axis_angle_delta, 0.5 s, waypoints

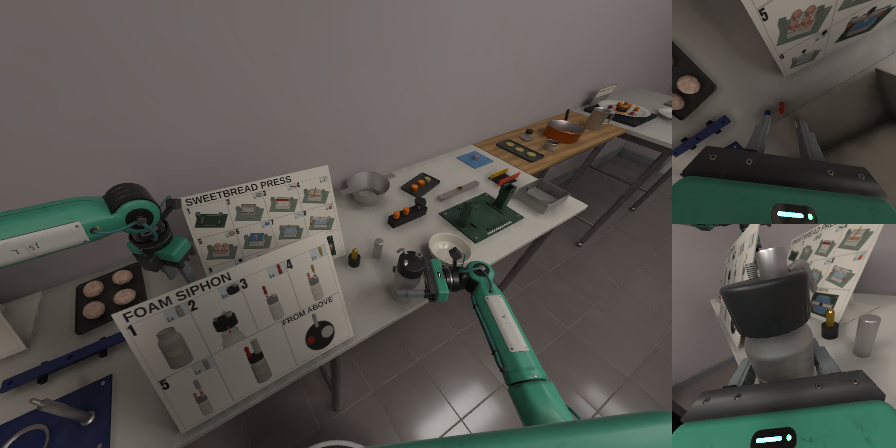R 539 -223 69, 15 98 -15, 99 -15 0, 69. L 528 315 186, 0 0 -100, -33 -94 0, 39. Base. Camera 136 -7 704, 71 -7 -70, -10 -100 0

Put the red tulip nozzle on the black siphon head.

right position: 0.0 0.0 0.0; rotation: -0.01 -0.97 -0.23 0.1; gripper: 5.8
left position: -3.0 1.2 -12.0; rotation: -0.01 0.00 1.00 13.4
base: 0.0 0.0 0.0
